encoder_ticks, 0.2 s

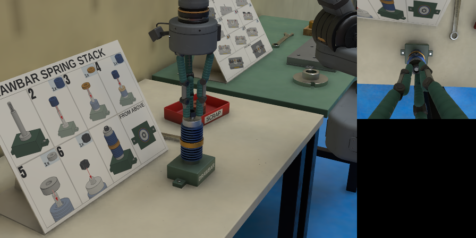R joints 27 -75 23 100 -18 66 166, 441 199 164, 0 0 -100, 70 -71 0, 18. Torso joints 751. Camera -71 1151 631, 45 -79 -41, -87 -50 0
2350,1197,2313,3186,1842,2800,3935,18,751

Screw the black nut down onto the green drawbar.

2412,1129,2345,3136,1835,2822,3995,0,752
